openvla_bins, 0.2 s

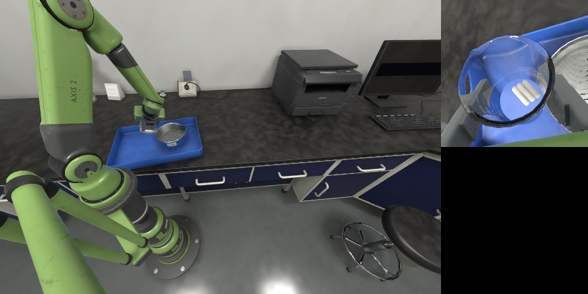R -354 -118 712, -51 18 84, 85 -5 53, 71. Camera 1386, 0 -68 -73

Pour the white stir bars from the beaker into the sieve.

143 145 113 120 130 138 149
